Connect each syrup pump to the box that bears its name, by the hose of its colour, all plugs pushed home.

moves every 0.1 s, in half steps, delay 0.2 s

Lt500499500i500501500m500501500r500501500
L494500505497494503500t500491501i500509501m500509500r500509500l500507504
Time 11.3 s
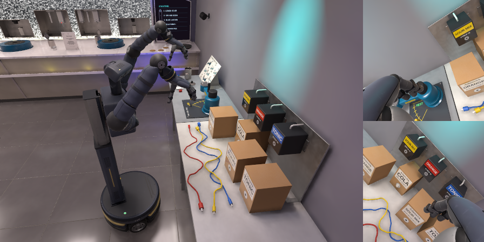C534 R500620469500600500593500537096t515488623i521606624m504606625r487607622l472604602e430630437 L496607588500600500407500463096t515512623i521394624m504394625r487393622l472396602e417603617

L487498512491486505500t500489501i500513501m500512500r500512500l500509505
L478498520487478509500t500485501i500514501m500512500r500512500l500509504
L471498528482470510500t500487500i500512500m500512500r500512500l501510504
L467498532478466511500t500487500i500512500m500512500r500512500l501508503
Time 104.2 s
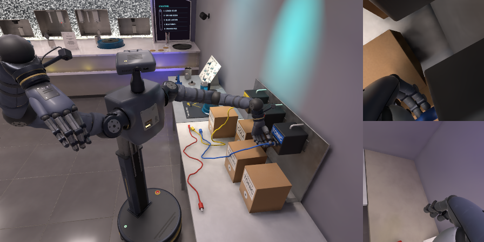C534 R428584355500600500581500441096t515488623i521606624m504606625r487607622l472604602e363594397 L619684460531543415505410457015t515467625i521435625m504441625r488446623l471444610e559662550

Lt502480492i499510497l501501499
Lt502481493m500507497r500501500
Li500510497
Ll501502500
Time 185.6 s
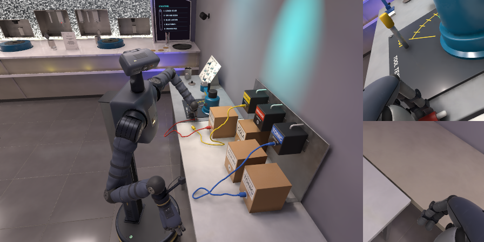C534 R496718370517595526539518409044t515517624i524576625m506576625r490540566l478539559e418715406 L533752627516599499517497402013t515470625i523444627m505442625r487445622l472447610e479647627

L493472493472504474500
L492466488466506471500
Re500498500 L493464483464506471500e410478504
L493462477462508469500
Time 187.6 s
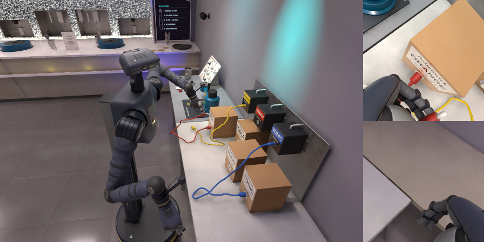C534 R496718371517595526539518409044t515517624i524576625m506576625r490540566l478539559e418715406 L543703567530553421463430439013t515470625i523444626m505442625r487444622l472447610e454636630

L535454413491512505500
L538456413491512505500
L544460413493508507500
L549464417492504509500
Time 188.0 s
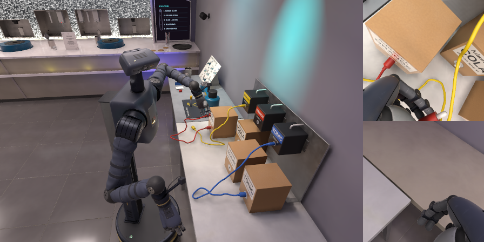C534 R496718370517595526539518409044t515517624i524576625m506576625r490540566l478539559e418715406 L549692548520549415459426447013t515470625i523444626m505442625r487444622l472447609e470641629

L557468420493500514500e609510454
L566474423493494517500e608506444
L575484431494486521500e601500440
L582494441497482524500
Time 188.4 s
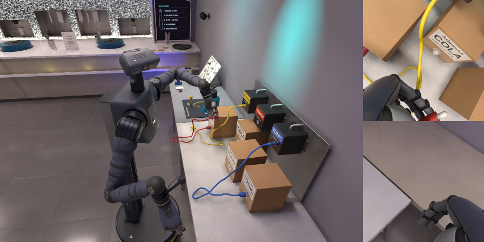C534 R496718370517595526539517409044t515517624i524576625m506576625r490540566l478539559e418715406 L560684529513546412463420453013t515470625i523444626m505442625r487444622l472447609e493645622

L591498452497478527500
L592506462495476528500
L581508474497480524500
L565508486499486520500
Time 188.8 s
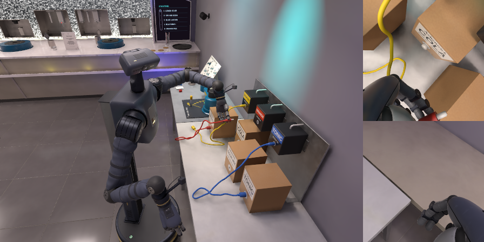C534 R496718370517595526539518409044t515517624i524576625m506576625r490540566l478539559e418715406 L578682516516545412483414452013t515470625i523444626m505442625r487444622l472447610e514645607

L547506493498492515500
L533504495498494510500
L517502498500496506500
hold
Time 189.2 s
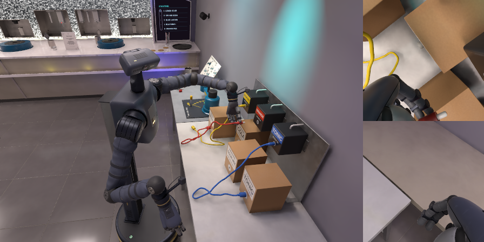C534 R496718370517595526539518409044t515517624i524576625m506576625r490540566l478539559e418715406 L593684512518546413502412453013t515470625i523444626m505442625r487444622l472447610e525646595

hold
hold
hold
L514500501500494503500
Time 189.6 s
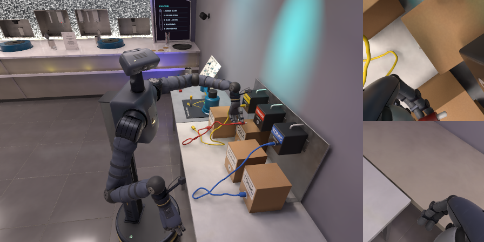C534 R496718370517595526539518409044t515517624i524576625m506576625r490540566l478539559e418715406 L595684512518547413505412454013t515470625i523444626m505442625r487444622l472447610e526646593

L525500502501490507500
L534500502499488508500
L537502502501488507500
L532502503501492504500
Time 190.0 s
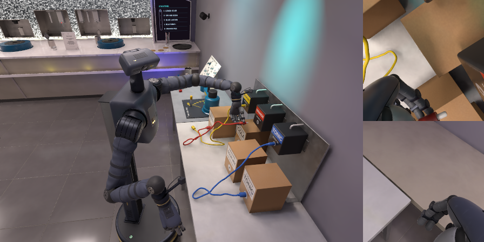C534 R496718371517595526539518409044t515517624i524576625m506576625r490540566l478539559e418715406 L598684513520547414509412454013t515470625i523444626m505442625r487444622l472447609e527646591

L521500503500496503500
L510498502
L503498500
hold
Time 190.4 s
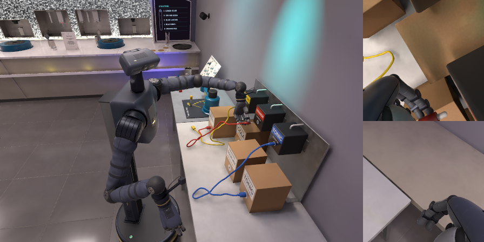C534 R496718370517595526539518409044t515517624i524576625m506576625r490540566l478539559e418715406 L605685513523548415515412455013t515470625i523444626m505442625r487444622l472447610e530646586

hold
L514500501
L525500502
L531500502
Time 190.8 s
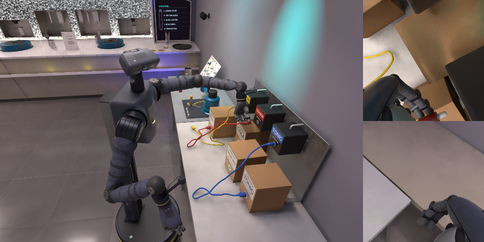C534 R496718370517595526539518409044t515517624i524576625m506576625r490540566l478539559e418715406 L605685513523548415515412455013t515470625i523444626m505442625r487444622l472447610e530646585

L528498502e511488477
L523498501e507492481
Re500500500 L515498502e507498486
L510500502e504502489
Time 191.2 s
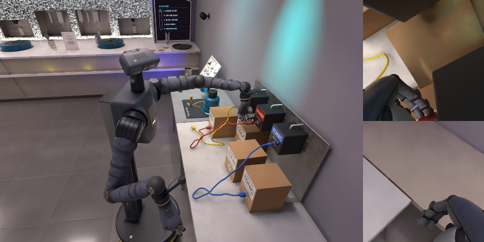C534 R496718370517595526539518409044t515517624i524576625m506576625r490540566l478539559e418715406 L612684514523548415515412455013t515470625i523444626m505441625r487444622l472447609e533645581

L508500501e503496492
L507500499t503474491m500506497l500501500e500498494
Le500500497
hold
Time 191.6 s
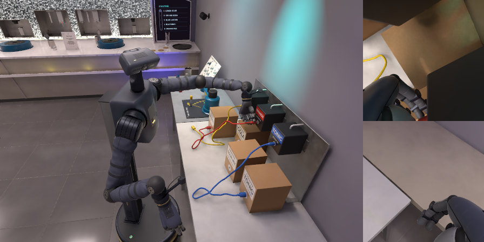C534 R496718371517595526539518409044t515517624i524576625m506576625r490540566l478539559e418715407 L614685514523548415515412455013t514470625i523444626m505441625r487443622l472447610e534644578

hold
L508498501500500497500t504471490i497517493m500507497
L514498501502500496500t505469489i497518493m500508497
L514498501t505469488
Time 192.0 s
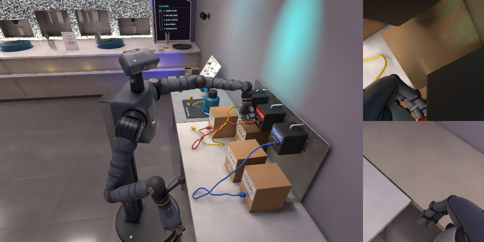C534 R496718371517595526539518409044t515517624i524576625m506576625r490540566l478539559e418715406 L614685514523548415515412455012t514470625i523444627m504441625r487443622l472448610e534645578

L513500499i498520492r501506497
L510500499
L510500499
hold
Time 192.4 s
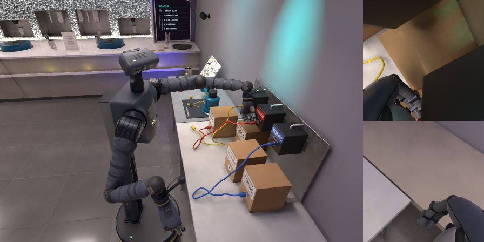C534 R496718370517595526539517409044t515517624i524576625m506576625r490540566l478539559e418715406 L616684515524548416513412454012t513469625i518443627m504441626r487444622l472448609e534644576

Lt508470488i504521491r501504499
hold
hold
L507502499t508471489i504520492
L508502501t508472490
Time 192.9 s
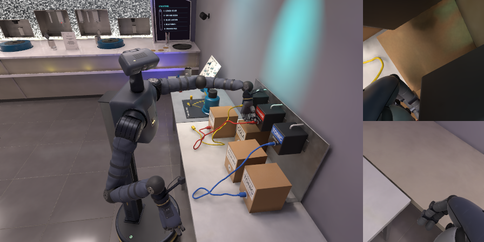C534 R496718371517595526539518409044t515517624i524576625m506576625r490540566l478539559e418715406 L616684515524548416513412454012t512469625i516443626m504441625r487444622l472448610e535644576

L511502501t508473490
Lt508474491i498517494r500505498
L510500499i497516494m500507497
L506498500
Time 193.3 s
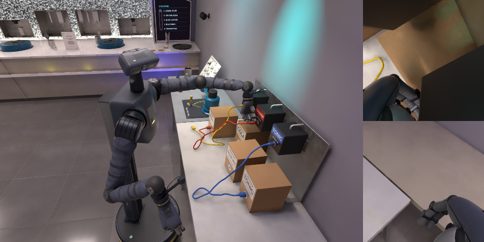C534 R496718371517595526539517409044t515517624i524576625m506576625r490540566l478539559e418715406 L616684515523548416513412454012t512469625i524444627m504441626r488443623l472448609e535644575

L501498499
L499500499t507481494i497512495m501505497r501504499
L499500499t502493499i499504499m500502499r500501500
L497500497499498499500t499501500i500499500m500499500r500499500l500499500
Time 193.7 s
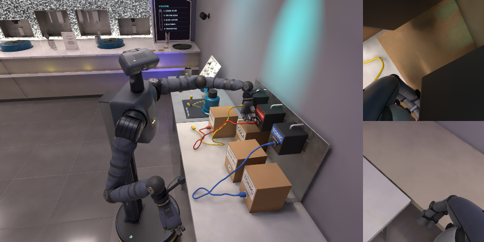C534 R496718370517595526539518409044t515517624i524576625m506576625r490540566l478539559e418715406 L616684515524548416513412454012t513469625i524444627m504441626r487443622l472448609e535644576

L492500494501498492500t499502500i501498500m500498500r500497500l500497500
L487498488501498486500t500503500i500497500m500497500r500496500l500496500
L484498488502498487500t500504500i500497500m500496500r500496500l500495500
L486496491501498492500t501507499i500490498m500490499r500489499l500482500
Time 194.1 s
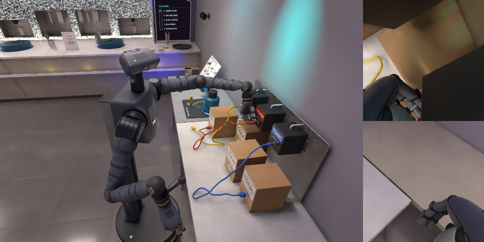C534 R496718370517595526539518409044t515517624i524576625m506576625r490540566l478539559e418715406 L616684514526547416511412454016t512471625i524441627m504439626r487441623l473447609e534645578

L492496494500498494500t502503499i499488497m500491499r500492499l499482499
Li498490497m500493499l499483499
Lt502498500i497496499m500501500l499488498
L501502501t501494500i498502500m500504500r501505500l499502500
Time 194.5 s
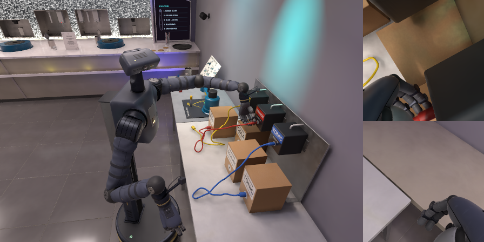C534 R496718371517595526539518409044t515517624i524576625m506576625r490540566l478539559e418715406 L613684512531546416505412453031t513477624i523432626m504430625r487432622l474433609e532645583

Li499503501r501506500l499505501
Lt500495500i500503500m500505500r500506500
Lt500496500i500504500m500505500r500506500l500505501
Li500505500m500505500r500506500l500505500
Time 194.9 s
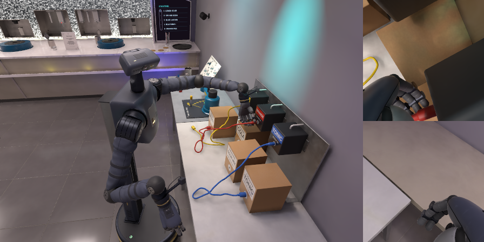C534 R496718370517595526539518409044t515517624i524576625m506576625r490540566l478539559e418715406 L613684512531546417505412453027t515472624i521429625m504432625r488435622l473428609e532645583

Lt500497500m501500500r500506500l500505500
Lt500497500i500504500m500499500r500506499l500505500
Lt500497500i500505500r500506499l500505500
Lt500496500r500506499l500505500
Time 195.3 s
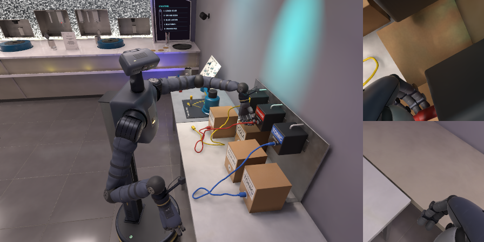C534 R496718370517595526539518409044t515517624i524576625m506576625r490540566l478539559e418715406 L613684512531546417505412453019t515468624i521434625m504436625r488441622l473433609e532645583

Lt500496500i500499500r500506500l500505500
L500498500t500499500i500501500m500501500r500503500
Lt501492498i500505499m500503499r500495500l500501500
Lt502484494i500510497m500505498
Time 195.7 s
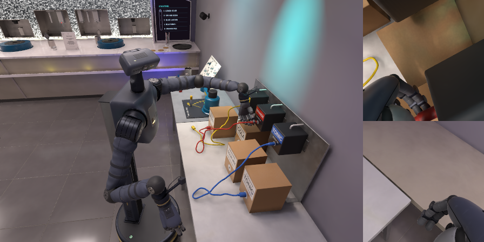C534 R496718370517595526539518409044t515517624i524576625m506576625r490540566l478539559e418715406 L613684512531546417505412453015t515465625i521437626m504434625r487447622l472439609e532645583

Lt502478492i500513496m500507498r500496499l500501500
Lt502480492
hold
Li499513496l501503499
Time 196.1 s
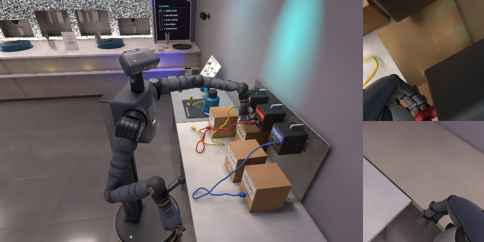C534 R496718370517595526539518409044t515517624i524576625m506576625r490540566l478539559e418715406 L613684512531546417505412453010t515462624i521438625m504438624r487442622l472439610e532645583

hold
Lr500501500
hold
hold
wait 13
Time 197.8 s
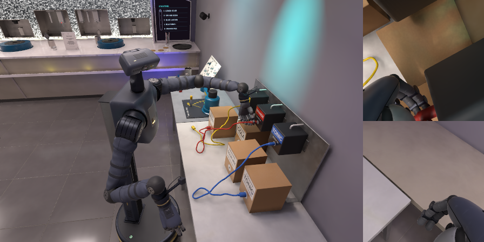C534 R496718370517595526539518409044t515517624i524576625m506576625r490540566l478539559e418715406 L613684512531546417505412453008t515462624i521438626m503439624r487444621l472439609e532645583

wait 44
L503498500t503477490i499515495m501505498l500502500
L504498499t504469484i499520492m501507497
L507496499t505468483
L511496501i499521492m500508497l501503499
L514496501
L515494502
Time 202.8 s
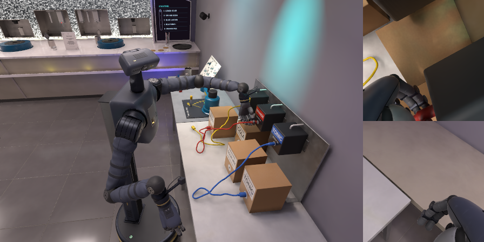C534 R496718370517595526539518409044t515517624i524576625m506576625r490540566l478539559e418715406 L614684512531546417505412453006t515460623i522438626m504439624r487444621l472439610e532645582

L517494507
L518494508
L521494508
L522496510
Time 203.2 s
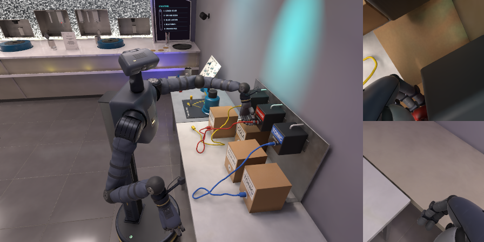C534 R496718370517595526539518409044t515517624i524576625m506576625r490540566l478539559e418715406 L615684511530546417506412453002t513457621i523438626m503442624r487444621l472440609e533645580

L523496511
L522496513
L520496514t508474487i497522492m501505498r500501500l502502500
hold
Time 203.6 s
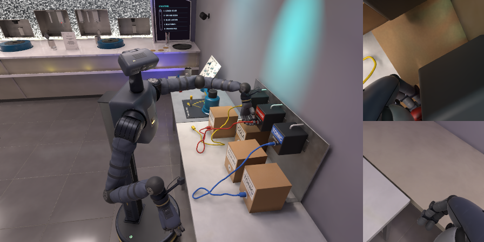C534 R496718370517595526539518409044t515517624i524576625m506576625r490540566l478539559e418715406 L616684511530546417506412453000t511455621i523438626m504443623r487444621l471440609e534645578

hold
hold
L514498509
L508498506t508478490i499520493m500504498r500501500
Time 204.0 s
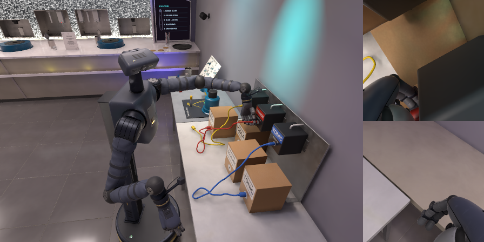C534 R496718370517595526539518409044t515517624i524576625m506576625r490540566l478539559e418715406 L616684511530546417506412453000t510455621i521438626m504443624r487445621l470439609e534645578

L505500503500500500500t508481491i499519493
L503500500t507482492i499518494m500503499
Lt506490496i500511496m500499500r500497501l502499500
L501498501t505508501i500500499m500492501r500490501l502493500
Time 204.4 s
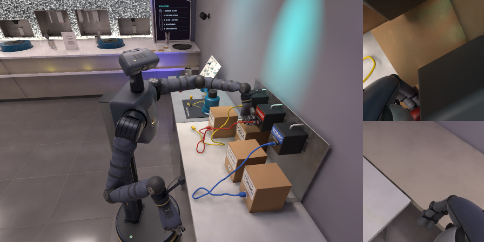C534 R496718370517595526539518409044t515517624i524576625m506576625r490540566l478539559e418715406 L616684511530546417506412453000t510455621i520439626m504443624r487445621l470440609e534645579

Lt504519503i501492500m500487502r501489500l501489500
Lt503521503i500491500l502491500
Lt501517502i500492500r500492500l501494500
Lt500507501i500497500m500498500
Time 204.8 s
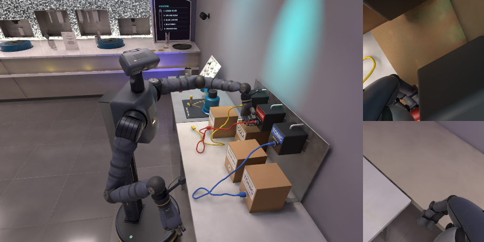C534 R496718370517595526539518409044t515517624i524576625m506576625r490540566l478539559e418715406 L616684511531546417506412453022t515470624i521433626m504432626r488435621l472430609e533645579

Lt500501500
Li500501500
L499500501503500500500
L497500503507500502500
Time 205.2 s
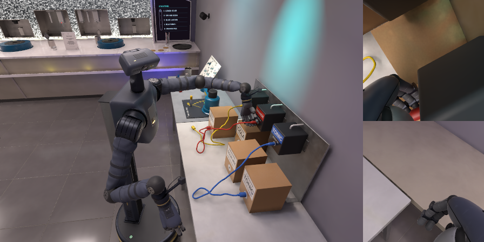C534 R496718370517595526539518409044t515517624i524576625m506576625r490540566l478539559e418715406 L616684511530546417506412453031t515476625i521430626m504430626r487430622l472428610e534645579

L494498505511500501500
L490498506516500500500
L490498506517500501500
L491498508517500501500
